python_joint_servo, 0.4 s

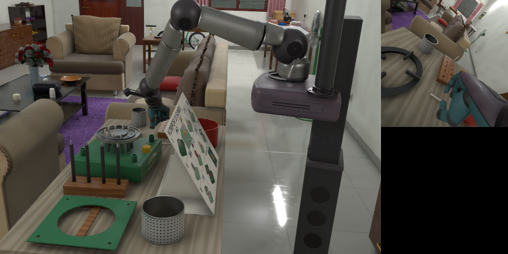R joints -22 75 -31 83 -15 31 111, 578 -103 82, 0 -1 -100, 8 -100 1, 10, tips 17 28 106, 18 62 107, 6 43 73, -10 40 65, -21 39 58. Torso joints 858. Base. Camera -37 1343 666, 29 -89 -35, -95 -31 3
arm.servo_j([-0.391, 1.307, -0.537, 1.442, -0.262, 0.545, 1.938])
arm.gripper.move(0.010)
arm.move_thumb(0.017, 0.028, 0.106)
arm.move_index(0.018, 0.062, 0.107)
arm.move_middle(0.006, 0.043, 0.073)
arm.move_ring(-0.010, 0.040, 0.065)
arm.move_little(-0.021, 0.039, 0.058)
torso.move(0.858)
base.move(0.000, 0.000, 0.000)

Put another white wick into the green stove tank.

arm.servo_j([-0.332, 1.444, -0.528, 1.358, -0.243, 0.494, 1.960])
arm.gripper.move(0.008)
arm.move_thumb(0.017, 0.030, 0.107)
arm.move_index(0.018, 0.063, 0.108)
arm.move_middle(0.006, 0.043, 0.074)
arm.move_ring(-0.010, 0.040, 0.066)
arm.move_little(-0.021, 0.039, 0.059)
